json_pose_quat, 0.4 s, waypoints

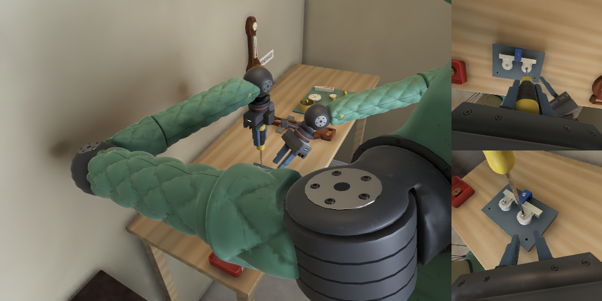R 637 -135 71, 19 64 -74, 96 -28 0, 30. L 657 -72 197, 1 0 -100, 33 -94 0, 29. Camera -56 457 848, 69 -38 -61, -55 -83 -10
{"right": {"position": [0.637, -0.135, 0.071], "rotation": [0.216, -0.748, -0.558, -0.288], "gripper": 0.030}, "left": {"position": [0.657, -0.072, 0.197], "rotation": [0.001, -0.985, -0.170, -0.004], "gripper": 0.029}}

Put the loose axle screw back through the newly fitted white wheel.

{"left": {"position": [0.657, -0.072, 0.191], "rotation": [0.001, -0.978, -0.209, -0.002], "gripper": 0.000}}
